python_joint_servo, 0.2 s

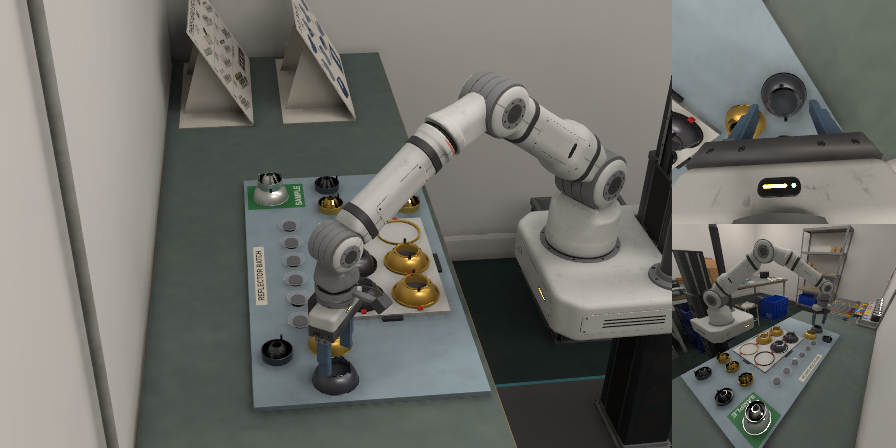R joints -32 46 73 0 61 -115, 618 346 71, 0 0 -100, 54 84 0, 72. Torso joints 420. Base. Camera 772 1612 1166, -10 -83 -54, -99 12 0
arm.servo_j([-0.555, 0.802, 1.275, 0.000, 1.062, -2.014])
arm.gripper.move(0.072)
torso.move(0.420)
base.move(0.000, 0.000, 0.000)

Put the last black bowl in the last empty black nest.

arm.servo_j([-0.555, 0.815, 1.287, 0.000, 1.039, -2.038])
